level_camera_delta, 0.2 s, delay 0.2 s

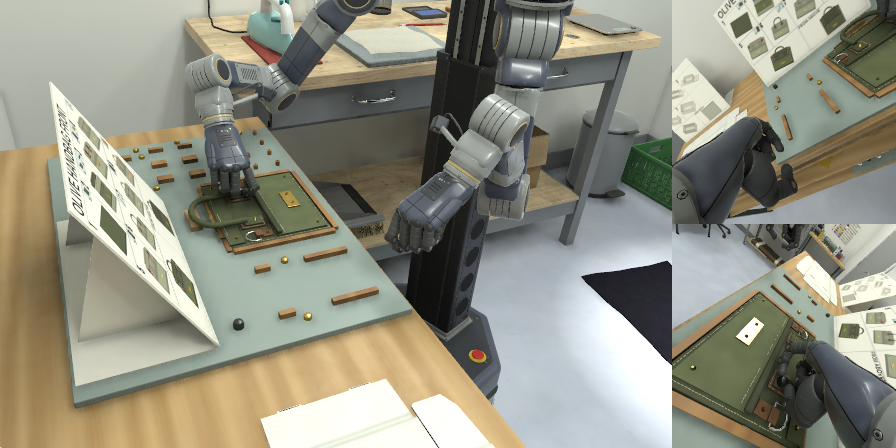R -170 616 1033, 0 100 0, 40 1 -91, 0, tips 8 40 106, 28 59 108, 6 45 70, -10 41 62, -22 41 56. L 149 565 792, 0 100 0, 87 0 49, 10, tips 18 -29 107, 17 -65 108, 7 -43 74, -10 -40 66, -21 -39 60. Base. Camera 640, 2 55 84, 100 -4 0

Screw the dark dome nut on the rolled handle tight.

R500501500500500500500t510506496i494493496m500500500r500500500l500500500 L500500500500500500501t500500500i500500500m500500500r500500500l500500500 B500500500
